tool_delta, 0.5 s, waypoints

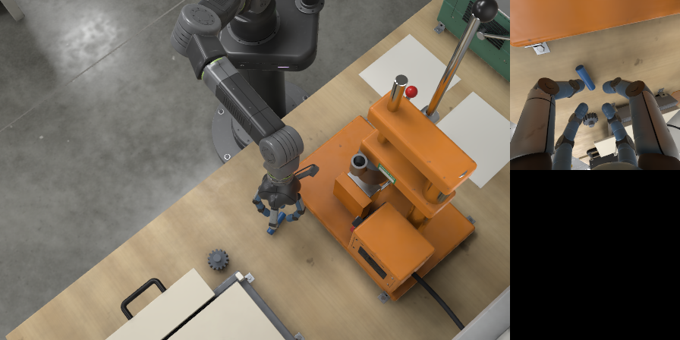R -38 1417 423, -6 95 -32, -25 -32 -91, 43, tips 0 -32 146, 27 0 146, 0 27 146, -27 0 146. Camera 1496, -6 93 36, 100 7 0

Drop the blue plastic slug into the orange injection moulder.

R501485505486478460493t500502501i500500500m500500500r500500500
